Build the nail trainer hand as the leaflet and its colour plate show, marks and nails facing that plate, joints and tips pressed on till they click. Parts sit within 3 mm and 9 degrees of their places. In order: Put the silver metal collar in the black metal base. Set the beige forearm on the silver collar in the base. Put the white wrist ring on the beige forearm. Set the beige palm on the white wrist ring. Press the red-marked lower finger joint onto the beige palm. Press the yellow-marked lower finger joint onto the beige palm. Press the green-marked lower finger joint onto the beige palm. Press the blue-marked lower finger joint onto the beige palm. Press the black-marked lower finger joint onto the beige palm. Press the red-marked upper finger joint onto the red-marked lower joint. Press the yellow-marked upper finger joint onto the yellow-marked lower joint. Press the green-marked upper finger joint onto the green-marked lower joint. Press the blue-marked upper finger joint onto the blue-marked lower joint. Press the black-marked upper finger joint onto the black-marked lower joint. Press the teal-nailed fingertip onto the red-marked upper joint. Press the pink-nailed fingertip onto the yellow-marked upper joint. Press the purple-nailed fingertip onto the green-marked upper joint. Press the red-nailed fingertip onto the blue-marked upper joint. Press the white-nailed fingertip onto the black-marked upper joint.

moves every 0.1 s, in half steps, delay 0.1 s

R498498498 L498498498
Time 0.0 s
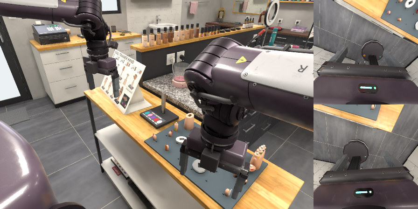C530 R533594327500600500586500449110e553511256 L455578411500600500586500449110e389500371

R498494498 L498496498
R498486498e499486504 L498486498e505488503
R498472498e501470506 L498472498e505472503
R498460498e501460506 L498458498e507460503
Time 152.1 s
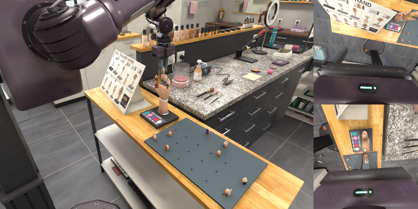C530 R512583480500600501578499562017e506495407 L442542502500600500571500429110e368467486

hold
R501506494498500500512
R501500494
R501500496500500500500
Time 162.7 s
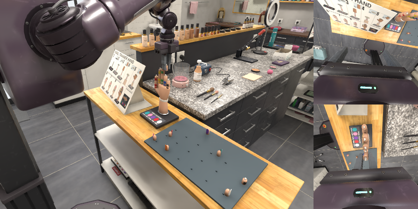C530 R514575474501600501578499562016e510488399 L442543503500600500571500429110e368467486

R477488478
R487500486
R497500495
hold
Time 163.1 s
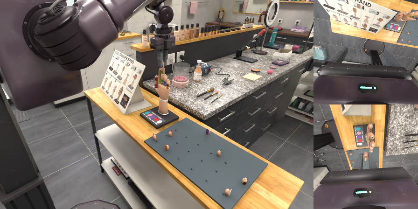C530 R510572471501600501578499562016e510486397 L442542502500600500571500429110e368467486

hold
R514512507500498500500
R526524517500496500500
R524534515
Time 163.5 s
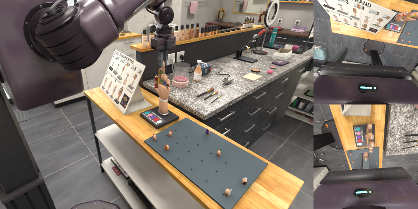C530 R513574473500600500578500563016e509488400 L442542503500600500571500429110e368467486

R514536509
R506532501
R501520496
R499510494
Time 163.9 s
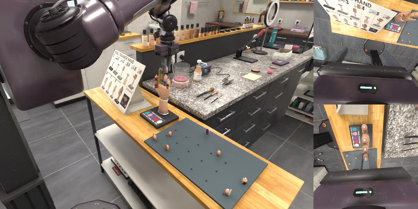C530 R515581475500600500577500564016e510492402 L442543503500600500571500429110e368467486

hold
hold
hold
hold
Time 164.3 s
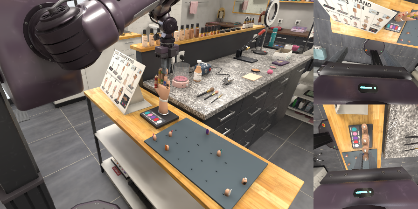C530 R515582475500600500577500564016e510493402 L442542503500600500571500429110e368467486

hold
R499500496
R499502496
R499506496
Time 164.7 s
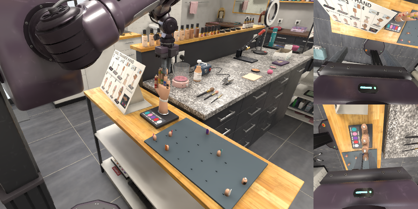C530 R515582475500600500577500564016e510493402 L442542503500600500571500429110e368467486

R499510496
hold
hold
R501510494
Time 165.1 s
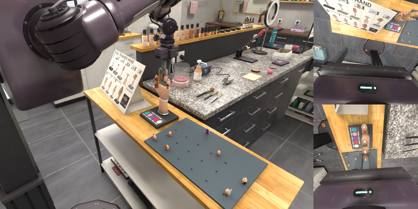C530 R515583475500600500577499564016e510493402 L442542503500600500571500429110e368467486

R501514494
R501518494
R501520494
hold
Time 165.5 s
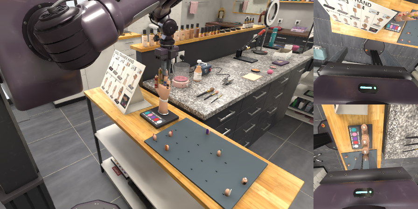C530 R515585475500600501577499564016e510494402 L442542502500600500571500429110e368467486

hold
R501512494
hold
R499510494498500500512
R499506494
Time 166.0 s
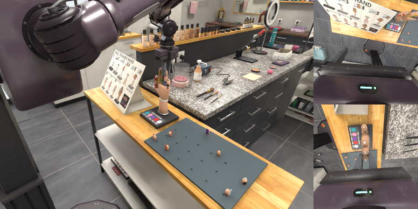C530 R515585475500600501577499564016e510495402 L442542503500600500571500429110e368467486

R501500494
hold
R499496496
hold
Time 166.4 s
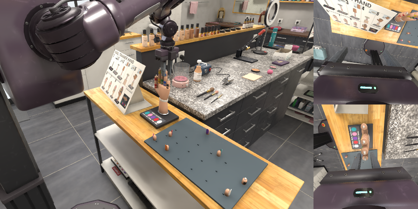C530 R516585475500600500577500564028e510495402 L442542503500600500571500429110e368467486

R499490494
R502466489500498500500
R510448480500494500500
R532476446502486500500e526474456
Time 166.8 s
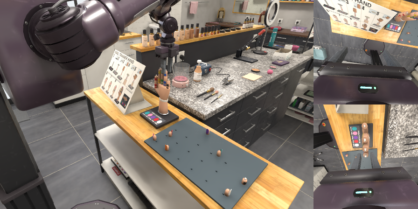C530 R516579474500600500576500565028e510491400 L442542503500600500571500429110e368467486

R553520409500476500500e549488431
R563542393500470502500e553500421
R565544392500470502500e549510420
R564542395500470500500e548526418
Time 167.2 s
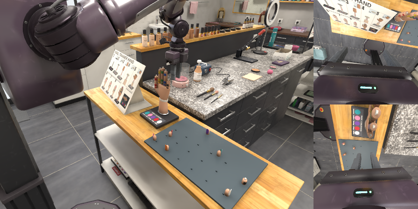C530 R529586453500600500561500579028e522489382 L442542502500600500570500429110e368467486

R560542397500470500500e544534417
R560544396500472500500e538538417
R560544396500472500500e531546416
R562544395500470500500e522544420
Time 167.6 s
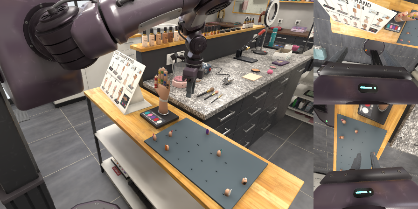C530 R543595430500600501542500591028e530498362 L442542503500600500571500429110e368467486

R562542395500470498500e514540421
R562542395500470498500e509544425
R560542397500470500500e503538434
R561542399500470500500e498536441
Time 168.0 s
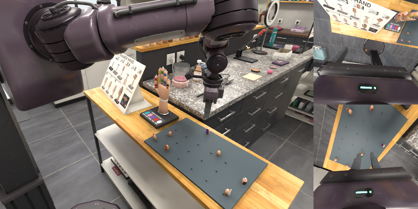C530 R557605407500600501520500598028e532506343 L442542502500600500571500429110e368467486

R560542397500470498500e495536446
R560544396500472498500e493540446
R560542397500472500500e493534457
R559542400500470500500e493528469
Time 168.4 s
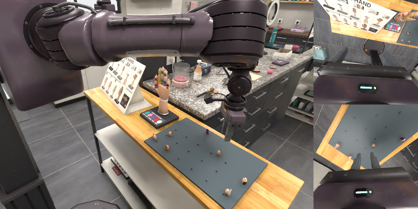C530 R571615385499600500498500600028e530514331 L442542502500600500571500429110e368467486

R556544405500470498500e494524483
R545546423500476498500e499526496
R533546444500484498500e503528505
R516542468500490498500
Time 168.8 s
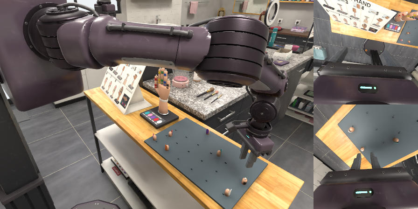C530 R582626367500600500480500598028e529520328 L442542502500600500570500429110e368467486

R504534489
R500518498
hold
hold
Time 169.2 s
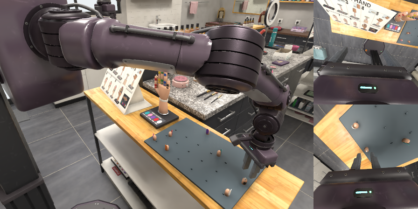C530 R583631366500600500478500598028e530522329 L442542502500600500571500429110e368467486

hold
hold
hold
R496496503
R495496505
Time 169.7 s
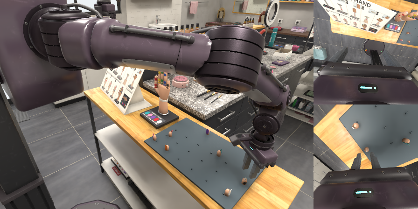C530 R583631366500600500478500598028e530522329 L442542502500600500571500429110e368467486

hold
hold
hold
R498520500500496500500
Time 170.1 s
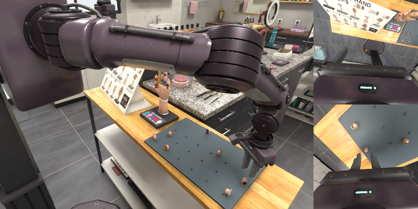C530 R582631366500600500478500598028e530522329 L442542502500600500571500429110e368467486

R498540500500494500500
R498548502500496500500
R496544503
R496534501
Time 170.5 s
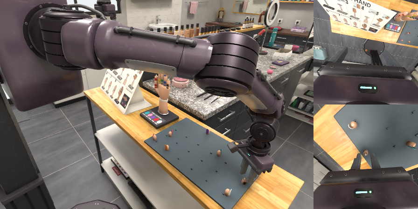C530 R583641367500600500475500597028e531526334 L442542502500600500571500429110e368467486

R498522498
R498510498
R496500499
hold
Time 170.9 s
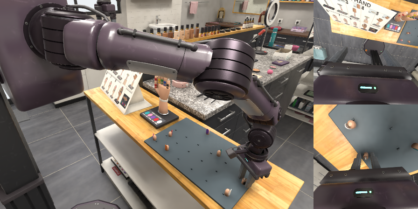C530 R582644366500600500475500597028e531528335 L442542502500600500571500429110e368467486

hold
R498498500500500500472
hold
hold
hold
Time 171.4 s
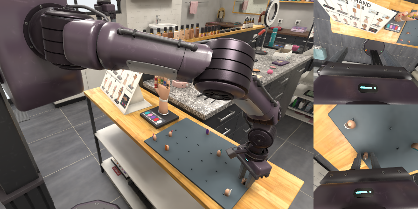C530 R583644367500600500475500597028e531528335 L442542502500600500571500429110e368467486

hold
hold
R496492499
R496462501
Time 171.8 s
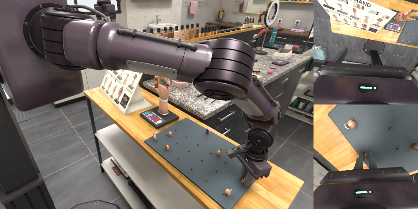C530 R583644367500600500475500597015e531528335 L442542502500600500571500429110e368467486

R495428505
R483406524500508500500
R467400548500516500500
R452414573498524500500
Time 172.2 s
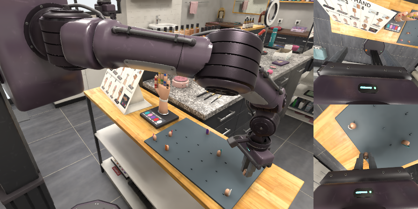C530 R580628370500600501479499598015e529521328 L442542502500600500571500429110e368467486

R440436592498528502500e509480525
R435446601500530502500e512478536
R435448601500532500500
R435448599500532500500
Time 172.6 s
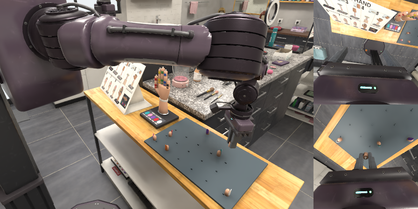C530 R568614390500600500501500600015e531516333 L442542502500600500571500429110e368467486

R435448599500532500500
R435448599500532502500e510468580
R435450599500532502500e506452587
R435448601500532500500e499450592
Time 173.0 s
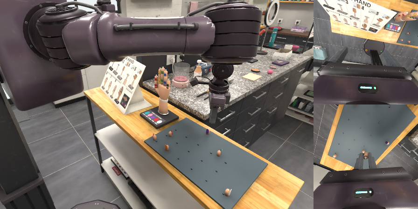C530 R555603413500600500525500597015e533510347 L442542502500600500571500429110e368467486

R435448599500532500500e493456591
R437448599500534500500e485458595
R437450597500534500500e477458597
R437448597500532500500e469460596
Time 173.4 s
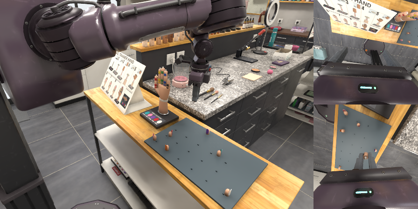C530 R541592435500600500548500588015e530500367 L442542503500600500571500429110e368467486

R437448597500532500500e459460596
R438450597500530500500e450464594
R442452592502530500500e445468589
R447458580502526500500e449482578
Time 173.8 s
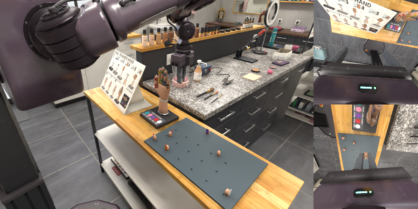C530 R527581457500600500568500574015e520491387 L442542503500600500571500429110e368467486

R456464564502522502500e452488565
R469474545500516502500e455488550
R481482528500510500500e467494538
R490490512502506500500
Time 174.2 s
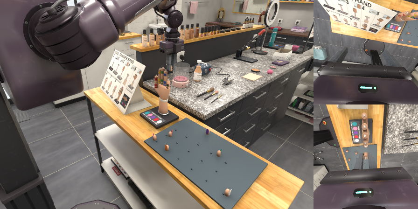C530 R519574471500600500578500563015e511488397 L442542503500600500571500429110e368467486

hold
hold
hold
hold
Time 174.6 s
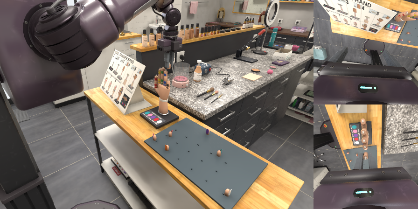C530 R518574472500600501579500561015e511488398 L442542503500600500570500429110e368467486

hold
R501500494
hold
hold
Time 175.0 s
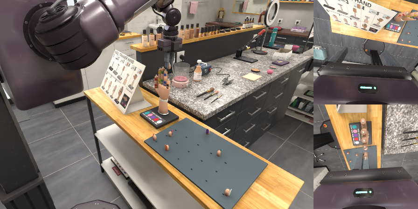C530 R518574472500600500579500561015e511488397 L442542503500600500571500429110e368467486

hold
R501520494
R500540492
R501546494
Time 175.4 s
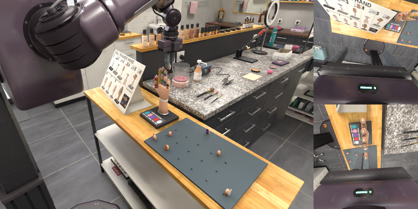C530 R518577471500600500579500561015e513490397 L442542503500600500571500429110e368467486

R501540496
R499532496
R499522496
R499518494
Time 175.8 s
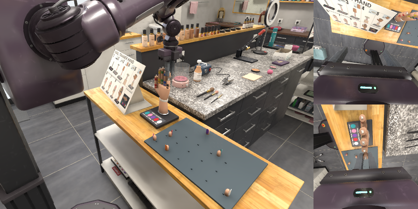C530 R519585471500600500579500561015e514495398 L442542503500600500571500429110e368467486

R499514494
hold
hold
hold
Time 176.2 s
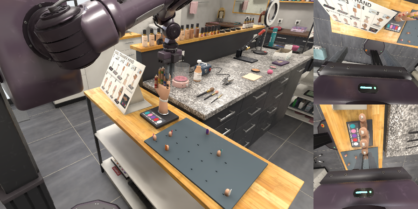C530 R519587471500600501579499561015e514495398 L442542502500600500571500429110e368467486

R500498498
R500492498
R498492498
R498496498
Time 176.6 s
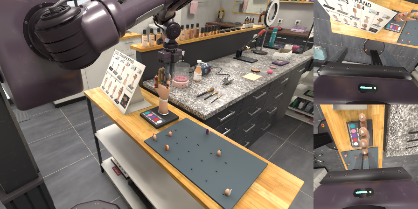C530 R519586471500600500579500561015e514495398 L442543503500600500571500429110e368467486

R497504496
R499510496
R499508496
hold
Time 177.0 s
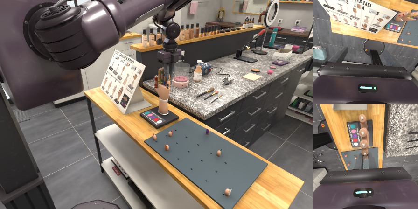C530 R518587471500600500579500561015e514496399 L442542503500600500571500429110e368467486

hold
hold
R499508496
R499514496
R499518496
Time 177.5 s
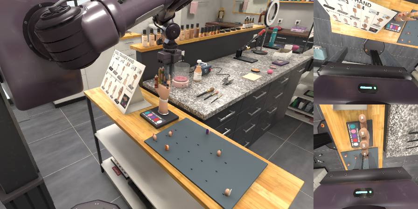C530 R518588471500600501579499561015e514496399 L442542502500600500571500429110e368467486

R499520496
hold
hold
hold
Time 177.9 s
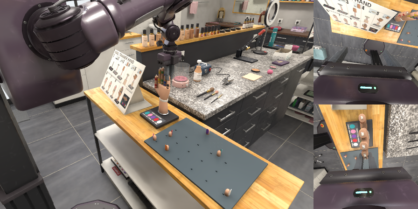C530 R519589471500600501579500561015e514497399 L442542503500600500571500429110e368467486

R499510496
R499510496498500500515
R499504496
R499498496
hold
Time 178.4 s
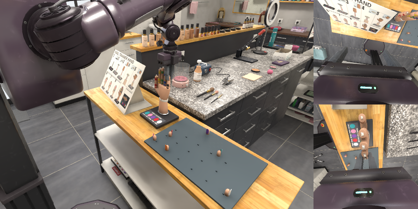C530 R518589471500600500579500561015e514497400 L442542503500600500571500429110e368467486

hold
hold
R499492494
R502468491502496500500e493478497
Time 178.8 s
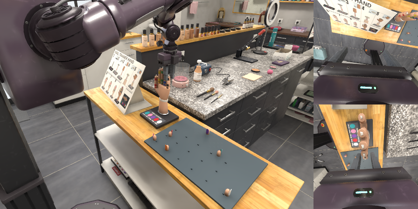C530 R519588471500600500579500561030e514496399 L442542503500600500571500429110e368467486

R509446484500486500500
R531458453500456500500
R555488419500426500500
R566512405500412502500e540490428
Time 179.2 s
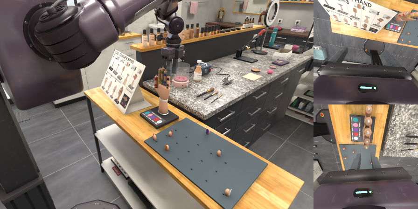C530 R525581462501600500555500583030e517488390 L441542503500600500571500429110e368467486

R566528405500412502500e543512430
R563546411500416500500e542530436
R557560419500420500500e541548442
R553568421500422500500e538556445
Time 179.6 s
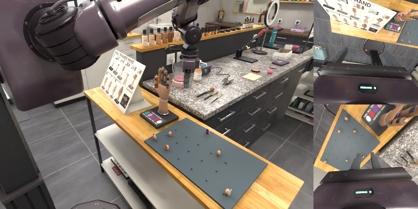C530 R539591443500600500494500600030e527493374 L442542502500600500571500429110e368467486

R553572421500422500500e531556444
R553572421500422500500e526560448
R555570421500424498500e520558449
R555570421502424498500e514554452
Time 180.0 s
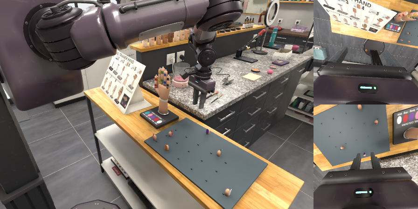C530 R551607426500600500440500580030e532506361 L442542502500600500571500429110e368467486

R553570421502424500500e509550457
R552568424500426500500e506542468
R548564429500428500500e504540473
R542554438500438500500e502538481
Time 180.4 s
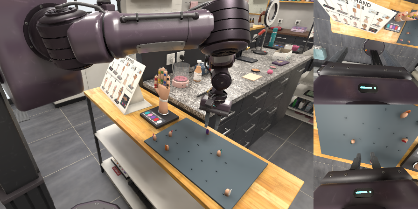C530 R563622409499600500407499536030e534515351 L442542502500600500571500429110e368467486

R534546450500450498500e501532487
R523532464502462498500 Le506502501
R515518474502476500500e502512498
R506506489500488500500
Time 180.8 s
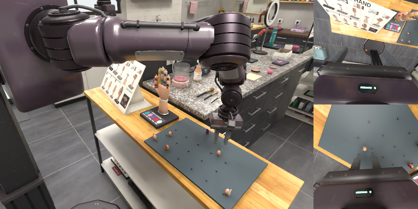C530 R570630401500600501400500507030e534519348 L442542502500600500571500429110e368467486

hold
hold
hold
R498498498
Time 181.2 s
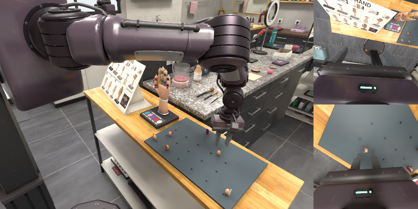C530 R570631400500600500400500505030e534520348 L442542502500600500571500429110e368467486

hold
hold
R496498501
hold
hold
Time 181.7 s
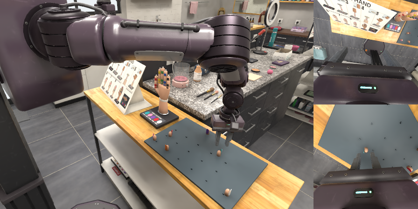C530 R570631400500600500400500505030e534520348 L442542502500600500571500429110e368467486

hold
R496520499500496500500
R496542501500494500500
R498548498500496500500
